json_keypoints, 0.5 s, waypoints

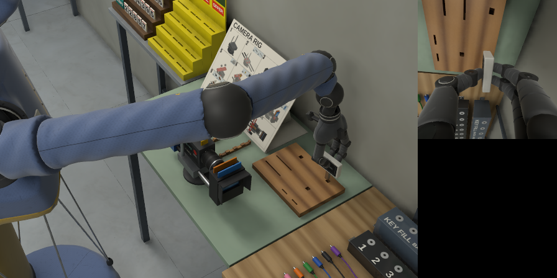R 994 -147 121, 15 -4 -99, 88 46 11, 12, tips 0 -18 176, 15 16 178, -15 16 178. Base. Camera 406 -1204 1342, 14 70 -70, 98 -20 -1
{"arm": {"points": [975.8, -142.4, 239.2, 979.4, -154.2, 118.7, 1007.6, -139.6, 122.4], "thumb": [0.0, -18.2, 176.4], "index": [15.2, 16.4, 177.8], "middle": [-15.2, 16.1, 178.0]}, "base": [0.0, 0.0, 0.000]}

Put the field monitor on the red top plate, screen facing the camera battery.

{"arm": {"points": [942.9, -118.0, 276.6, 953.5, -133.9, 157.7, 959.8, -114.7, 157.5], "thumb": [0.0, 5.7, 165.0], "index": [15.2, -1.4, 170.1], "middle": [-15.2, -2.8, 170.0]}}
